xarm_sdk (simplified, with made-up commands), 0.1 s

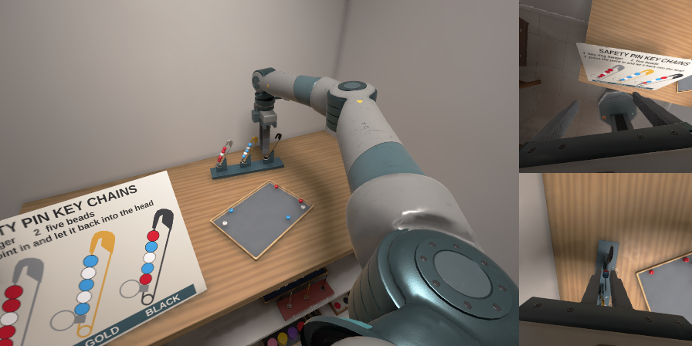R 646 -678 906, 0 0 -100, -85 52 0, 21. L 515 94 1171, 0 0 -100, 0 -100 0, 128. Base. Head -48 37. Camera 114 -67 1402, 54 -59 -60, -74 -67 0
right.set_servo_cartesian([646.1, -678.4, 906.0, -180.0, 0.0, -121.3])
right.set_gripper_position(140)
left.set_servo_cartesian([514.6, 94.0, 1171.4, -179.9, 0.1, 0.1])
left.set_gripper_position(850)
base.move(0.0, 0.0, 0.0)
head.move(-47.6, 36.9)

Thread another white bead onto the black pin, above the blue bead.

right.set_servo_cartesian([646.1, -678.1, 921.4, -179.9, 0.0, -121.3])
right.set_gripper_position(193)
left.set_servo_cartesian([514.3, 94.3, 1171.6, -180.0, 0.1, 0.1])
